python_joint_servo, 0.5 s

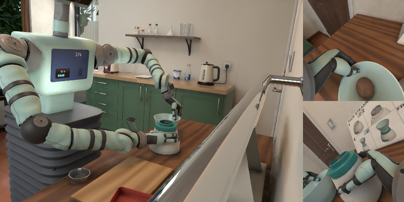R joints 51 18 -69 76 -99 -9 -122, 479 162 72, -16 98 -12, 99 16 0, 81, tips 13 -13 102, 18 94 101, 4 99 99. L joints 19 92 -36 124 63 -61 151, 426 372 77, 29 -51 -81, -43 -82 37, 0, tips 13 -33 105, 17 -45 105, 4 -44 106. Torso joints 250. Base. Camera 919 -658 417, -52 83 -22, 84 54 6
right.servo_j([0.882, 0.313, -1.203, 1.324, -1.730, -0.164, -2.127])
right.gripper.move(0.081)
right.move_thumb(0.013, -0.013, 0.102)
right.move_index(0.018, 0.094, 0.101)
right.move_middle(0.004, 0.099, 0.099)
left.servo_j([0.326, 1.602, -0.637, 2.170, 1.107, -1.067, 2.627])
left.gripper.move(0.000)
left.move_thumb(0.013, -0.033, 0.105)
left.move_index(0.017, -0.045, 0.105)
left.move_middle(0.004, -0.044, 0.106)
torso.move(0.250)
base.move(0.000, 0.000, 0.000)

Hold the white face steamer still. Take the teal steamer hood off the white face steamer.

right.servo_j([0.880, 0.309, -1.203, 1.321, -1.732, -0.167, -2.129])
right.move_thumb(0.012, 0.025, 0.104)
right.move_index(0.017, 0.069, 0.106)
right.move_middle(0.004, 0.088, 0.102)
left.servo_j([0.342, 1.662, -0.616, 2.174, 1.179, -1.045, 2.593])
left.gripper.move(0.026)
left.move_thumb(0.013, -0.018, 0.104)
left.move_index(0.017, -0.062, 0.105)
left.move_middle(0.004, -0.060, 0.105)
